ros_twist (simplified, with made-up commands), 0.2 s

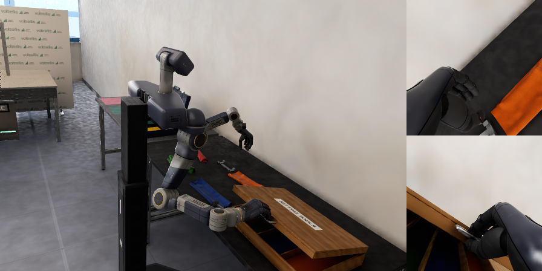R 308 -467 1031, 76 5 -65, 65 3 76, 2, tips 15 39 124, 21 56 126, 4 56 125, -12 56 122, -27 58 109. L 612 149 1044, -9 -1 -100, -99 8 9, 28, tips 15 -25 124, 21 -69 125, 4 -68 125, -12 -69 122, -28 -71 109. Base. Camera -475 -1376 1799, 43 83 -35, 90 -43 8

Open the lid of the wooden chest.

right_twist: {linear: {x: 0.049, y: 0.002, z: 0.130}, angular: {x: -0.03, y: -0.03, z: 0.00}}
right_gripper: {position: 0.000}
right_thumb: {thumb_x: -0.004, thumb_y: -0.005, thumb_z: 0.000}
right_index: {index_x: 0.000, index_y: 0.000, index_z: 0.000}
right_middle: {middle_x: 0.000, middle_y: 0.000, middle_z: 0.000}
right_ring: {ring_x: 0.000, ring_y: 0.000, ring_z: 0.000}
right_little: {little_x: 0.000, little_y: 0.000, little_z: 0.000}
left_twist: {linear: {x: 0.000, y: 0.000, z: 0.000}, angular: {x: 0.00, y: 0.00, z: 0.00}}
left_gripper: {position: 0.028}
left_thumb: {thumb_x: 0.000, thumb_y: 0.000, thumb_z: 0.000}
left_index: {index_x: 0.000, index_y: 0.000, index_z: 0.000}
left_middle: {middle_x: 0.000, middle_y: 0.000, middle_z: 0.000}
left_ring: {ring_x: 0.000, ring_y: 0.000, ring_z: 0.000}
left_little: {little_x: 0.000, little_y: 0.000, little_z: 0.000}
cmd_vel: {linear: {x: 0.000, y: 0.000}, angular: {z: 0.00}}
